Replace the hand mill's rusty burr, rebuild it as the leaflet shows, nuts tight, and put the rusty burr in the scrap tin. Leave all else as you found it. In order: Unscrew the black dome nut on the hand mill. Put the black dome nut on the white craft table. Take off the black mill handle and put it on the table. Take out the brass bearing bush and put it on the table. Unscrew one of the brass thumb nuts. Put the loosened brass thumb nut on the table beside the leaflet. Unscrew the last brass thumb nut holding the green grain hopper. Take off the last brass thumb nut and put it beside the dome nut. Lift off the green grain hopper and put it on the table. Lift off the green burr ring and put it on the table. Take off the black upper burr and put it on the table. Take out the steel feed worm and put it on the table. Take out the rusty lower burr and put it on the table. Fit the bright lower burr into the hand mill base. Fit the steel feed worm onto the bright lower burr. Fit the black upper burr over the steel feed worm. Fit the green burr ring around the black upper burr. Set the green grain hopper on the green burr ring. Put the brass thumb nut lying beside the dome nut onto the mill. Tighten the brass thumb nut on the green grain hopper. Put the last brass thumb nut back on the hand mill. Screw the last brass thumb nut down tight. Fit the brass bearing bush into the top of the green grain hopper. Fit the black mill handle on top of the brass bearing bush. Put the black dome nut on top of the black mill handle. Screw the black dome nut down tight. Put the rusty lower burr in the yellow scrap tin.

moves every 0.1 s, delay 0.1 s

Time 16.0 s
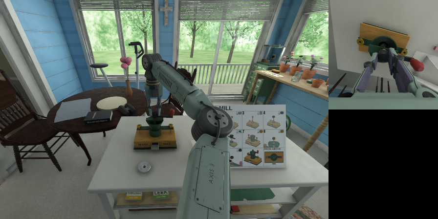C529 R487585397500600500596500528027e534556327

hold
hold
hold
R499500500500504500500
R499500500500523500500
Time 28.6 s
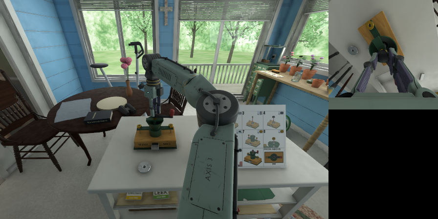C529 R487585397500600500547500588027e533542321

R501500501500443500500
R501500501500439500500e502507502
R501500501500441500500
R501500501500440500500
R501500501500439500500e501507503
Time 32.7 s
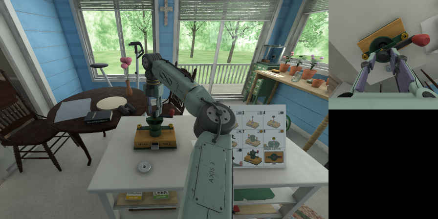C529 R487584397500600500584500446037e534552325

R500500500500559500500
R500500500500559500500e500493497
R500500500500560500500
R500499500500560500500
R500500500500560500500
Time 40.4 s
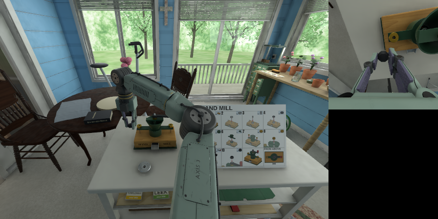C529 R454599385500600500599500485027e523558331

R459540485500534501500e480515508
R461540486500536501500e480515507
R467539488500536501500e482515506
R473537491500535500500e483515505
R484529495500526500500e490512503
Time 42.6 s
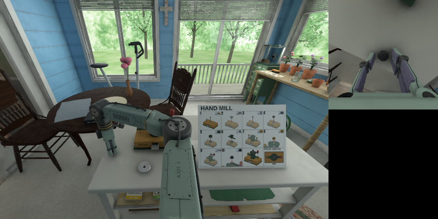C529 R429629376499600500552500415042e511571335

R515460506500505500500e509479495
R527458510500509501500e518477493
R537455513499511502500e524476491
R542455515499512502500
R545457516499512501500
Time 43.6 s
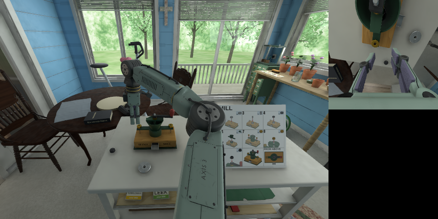C529 R465588389494600499520500402042e528552327

R550471518500511501500
R543482515500510501500
R533494512500508500500
R518503507500504500500
hold
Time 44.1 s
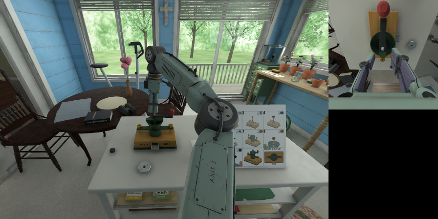C529 R486577396491600499505500400042e534549324

hold
hold
hold
hold
R499509500e504501498
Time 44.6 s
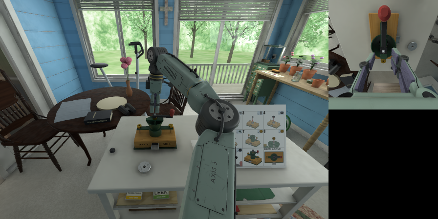C529 R487578397492600500504500400042e535549324

R499517499
R499520499
R500517500
R499514500
R500510500
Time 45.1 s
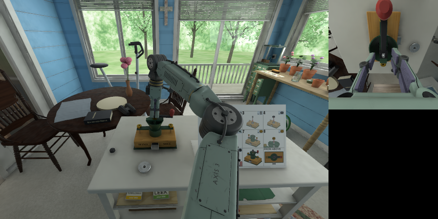C529 R487586397492600500504500400042e537552324

R500505500
hold
hold
R500500500500500500460
R500500500500500500460
R500500500500500500460
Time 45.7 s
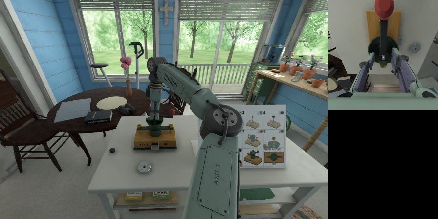C529 R487588397492600500504500400041e538553324

R500500500500500500462
hold
hold
hold
hold
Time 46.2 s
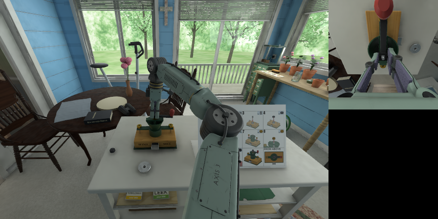C529 R487588396492600499504500400022e538553324

hold
hold
hold
R500499501501500496500
R500497501501500492500
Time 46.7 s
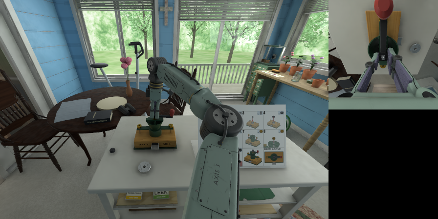C529 R487588396492600499504500400021e538553324

R500490501500500493500
R500482500500500496500
R501477498e493486497
R502478492e500486494
R504491479e517492489
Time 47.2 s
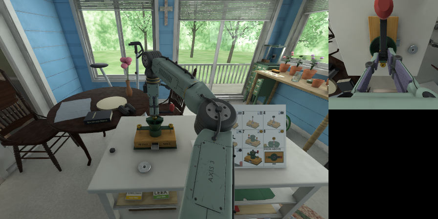C529 R487581396500600500504500400021e533549324

R506507466e534500483
R509522456e545506478
R509529451e545510477
R509535451e542512476
R508537451
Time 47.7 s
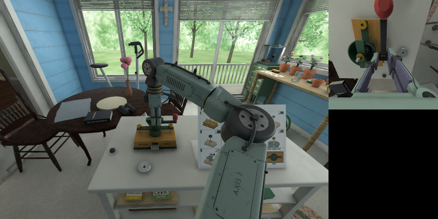C529 R491588377500600501504501400021e550549315

R508538453
R508539454e531517478
R508540455e528517478
R508541456e526518478
R507543458e523518479
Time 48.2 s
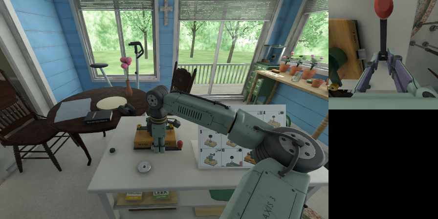C529 R495608353500600501504501400021e568557303

R507544461e520517480
R505539471
R504533480
R502524490
R500515496
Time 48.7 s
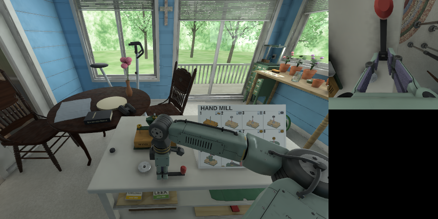C529 R498627339500600500504500400021e577566295

R500507500
R500502500
hold
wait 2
R500501500500500500516
hold
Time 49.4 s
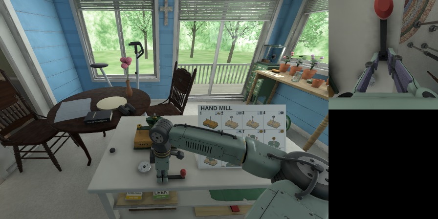C529 R498631338500600500504500400021e577568295

hold
hold
hold
hold
R500493500
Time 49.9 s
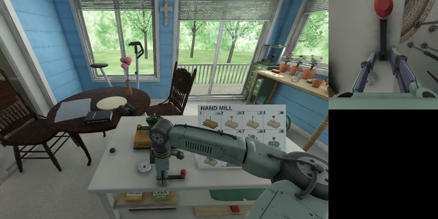C529 R498631338500600500504500400037e577568295

R500482500500501500500
R499470505500505500500e496482500
R498462514500510500500e491476504
R496457526500515500500e486474510
R494455535500518500500e480475516
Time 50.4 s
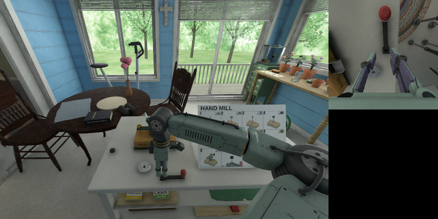C529 R497618341500600500494500400037e576562295

R493456542500520500500e475475520
R491456547500520500500e471475522
R491459549500520500500e469477523
R491462550501520500500e466480524
R491465551501520500500e463483524
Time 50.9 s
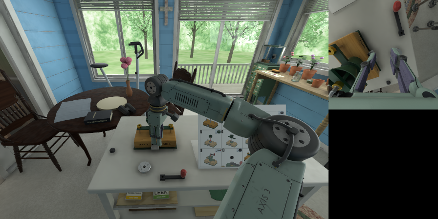C529 R493596364499600499461499408037e563550305

R491467553501520499500e459486525
R491472554501520499500e455489526
R491477555501519499500e451494527
R493490545501516500500e459500522
R495504532501512500500
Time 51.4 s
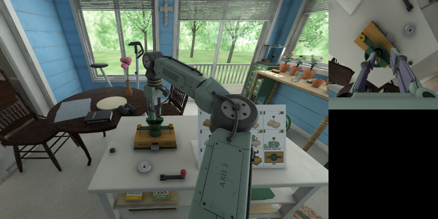C529 R488581390500600499432499427037e541543318

R498511518502508499500
hold
R500502502
hold
hold
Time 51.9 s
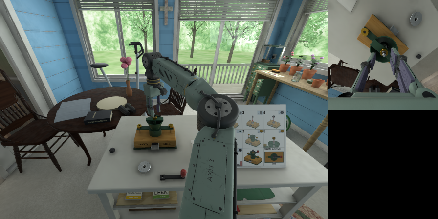C529 R487584397500600500425500433037e533545322

hold
R499509500
R499518499
R500521499499500500500
R500515500
R500508500
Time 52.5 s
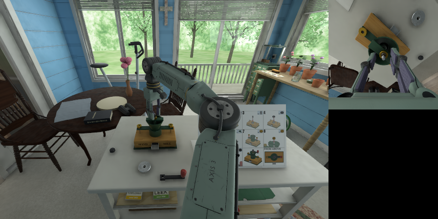C529 R487589397500600500425500433037e535548323

hold
hold
hold
R500500500500500500462
hold
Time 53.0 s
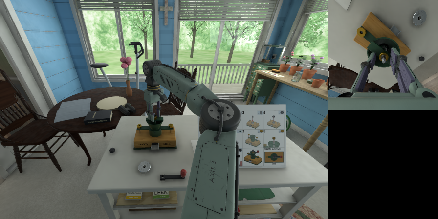C529 R487591397500600500425500433037e536549323

hold
hold
hold
hold
hold
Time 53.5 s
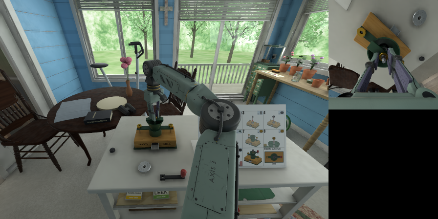C529 R487591397500600500425500433021e536549323

hold
R500498500
R500487500
R499476500e492487498
R499471499500501500500e491485496
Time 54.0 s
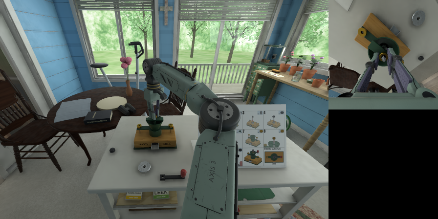C529 R487588397500600500425500433021e535548323

R498474495500504500500
R493487483500509500500
R488501471500514500500
R485516460500519500500
R482524454499523501500e528506488
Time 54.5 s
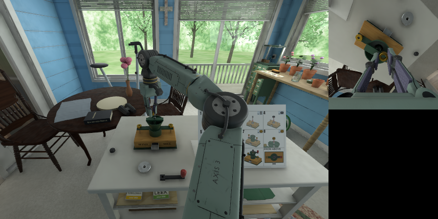C529 R484581389500600501417501445021e536543320

R481530451499526501500e526509490
R481532451499526500500e523516495
R482534452499526500500e519515496
R482535454499526501500e515518499
R482535456499525501500e512519501
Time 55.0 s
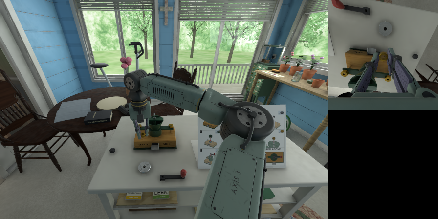C529 R474597364501600501401501486021e549547315

R482536456499525501500
R482539456499526501500
R484539458499525500500
R485540462499524500500e498501502
R487539467499522501500
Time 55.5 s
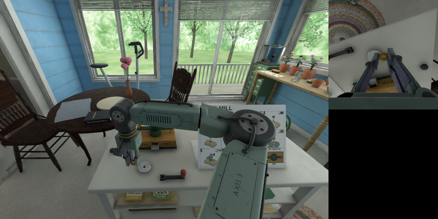C529 R466616342501600500405500531021e552553315

R491533477500517501500
R495525488500511501500
R498518495500506500500
R500512499
R500506500
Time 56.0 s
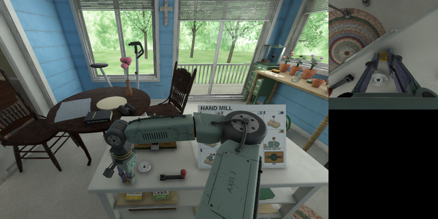C529 R462630334500600500414500551021e550555317

hold
hold
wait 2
R500501500500500500517
hold
hold
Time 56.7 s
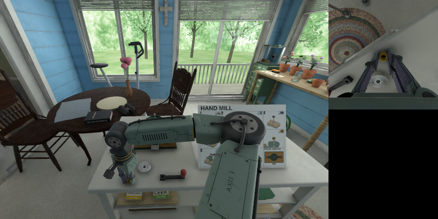C529 R462631334500600500414500551025e550555318

hold
hold
hold
R500494500
R500483500
R507474503500505500500e510501494
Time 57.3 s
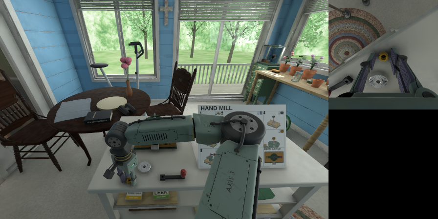C529 R462631334500600500414500551038e550555318

R520469507500512500500e520502487
R534470513500518500500e528497477
R545470519500522500500e530489469
R550471525499524500500e529488467
R551473530499525500500
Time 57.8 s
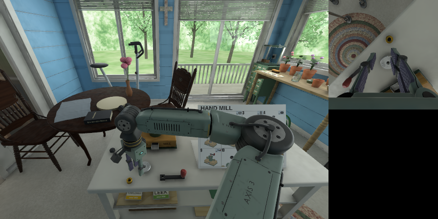C529 R474616339500600501427499569038e560553309

R547476534500524499500e516502483
R544476540500525499500e511508492
R539478545500525499500
R533480549500525499500
R528481554500525499500
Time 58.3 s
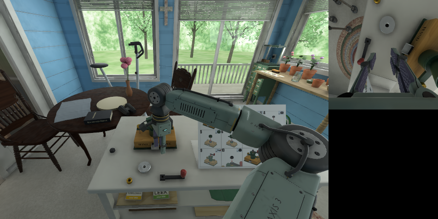C529 R496604355499600500460500592038e568553301

R522483558501525499500e478492519
R516487560501524499500e471493525
R510491560501523499500e466497529
R505498553501521499500e467501528
R501506539501516499500e475504520
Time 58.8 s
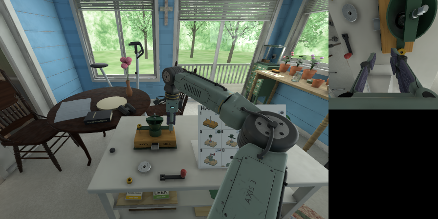C529 R509595386499600499507501600038e556550311

R499509523502510499500
R499506511
hold
hold
hold
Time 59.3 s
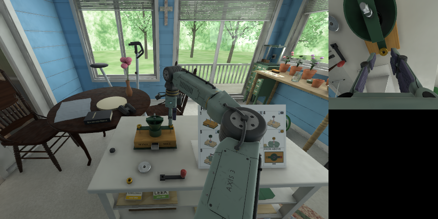C529 R509597397500600500523500597038e549552317

hold
R499508501
R498515501
R498518501
R499514501
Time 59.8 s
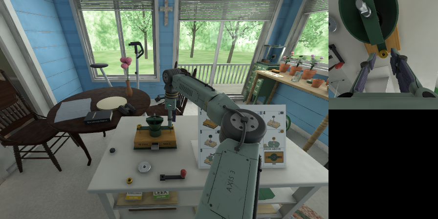C529 R509601397500600500523500597038e549553318

R500510500
R500509500
R500506500
hold
hold
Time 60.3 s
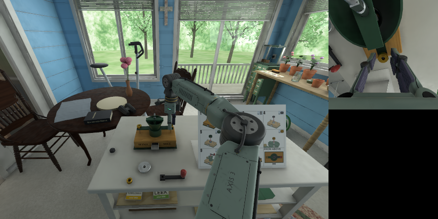C529 R508606397500600500522500597038e550556318

hold
R500499500499500500462
hold
R500500500500500500500
hold
hold
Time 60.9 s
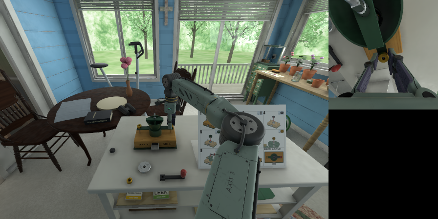C529 R508606397500600500522500597025e550556318

hold
hold
hold
R500500501500488500500
R500500501500465500500e501502499
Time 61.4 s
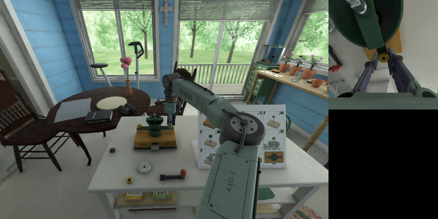C529 R508606397500600500521500598023e550556318

R501500501500448500500
R501500501500440500500
R501500501500440500500e501506501
R501500502500440500500
R501500502500441500500e500505501
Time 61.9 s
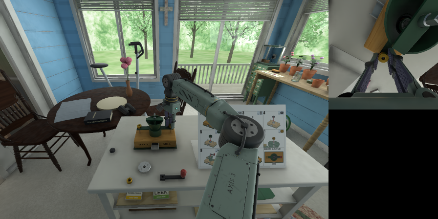C529 R509606397500600500436500577023e551559319

R501500502500439500500
R500500502500441500500e500506501
R500500503501441500500
R500500503501440501500e500505502
R500500503501440501500
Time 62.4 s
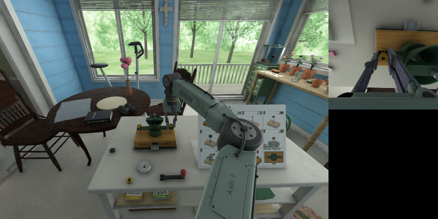C529 R509606397500600499402500482023e551562320

R499500503501441501500e499502502
R499500503501440500500
R498500502501440500500
R498500502501439500500e499503502
R498500502501441501500
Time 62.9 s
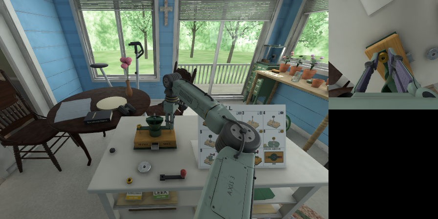C529 R509606397500600499466500406023e551564320

R498500501500441501500e499502501
R498500501500440501500
R498500501500440501500e500503500
R498500500500439501500
R498500500500440500500e500502500
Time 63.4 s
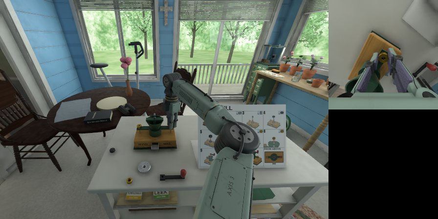C529 R509606398500600500564500424023e551566321

R498500500500441500500
R498500499500440501500e500502501
R499500499500452501500
R499500499500474501500
hold
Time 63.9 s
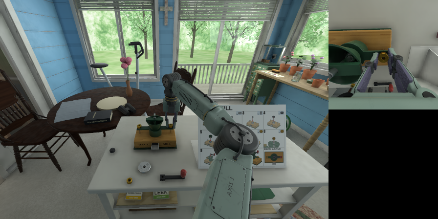C529 R509606398500600500600500506023e551567321

hold
R499500499500500500511
hold
hold
hold
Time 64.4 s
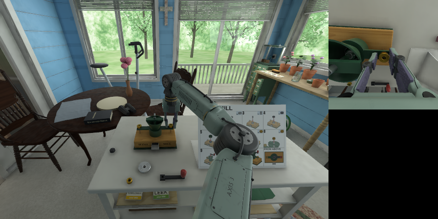C529 R508606397500600500600500508034e551567321

R500500501500504501500
R500500501500524500500
R500500500500546500500e501497498
R500500500500560500500
R501500500500563500500e500495499
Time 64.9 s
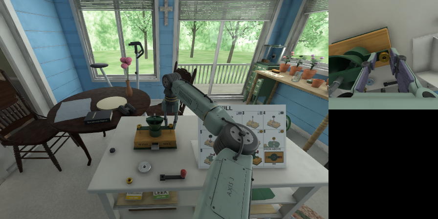C529 R508605397500600500594500466034e551567321

R500500500500562500500
R501500500500562500500e500497500
R501500500500562500500e501496498
R501500500500563500500
R500500500500563500500e500495499
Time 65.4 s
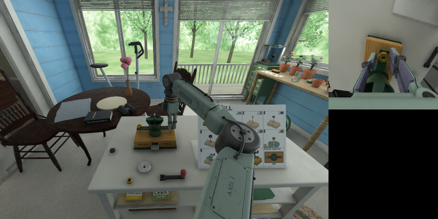C529 R509606398500600500513500401034e551565320

R500500500500562500500
R500500500500562500500e499495500
R500500500500561500500
R500499500500561500500e500494498
R500499500500562500500
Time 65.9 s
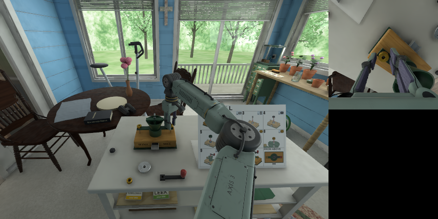C529 R509606398500600500418500443034e551563320

R500500499500562500500e501494497
R500501499500562500500
R500500500500561500500e500493497
R500499500500562501500
R500499500500561500500e500493497
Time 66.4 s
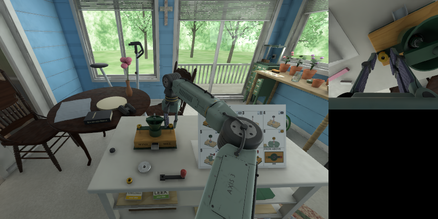C529 R509606397500600500407500537034e551560319

R500501500500563500500
R499500500500562500500e499492498
R500500500500562500500
R500499500500562500500e499491497
R500500500500558500500
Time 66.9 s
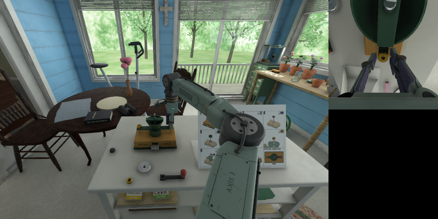C529 R509605397500600500500500600034e550557318

R500500500500537500500
R500500500500516500500
hold
hold
R500500500500499500465
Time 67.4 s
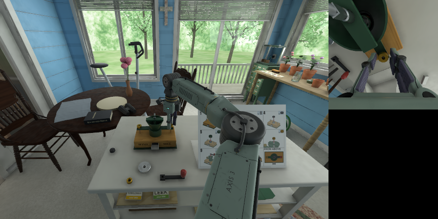C529 R509605397500600500544500590034e550555318

hold
hold
hold
hold
hold
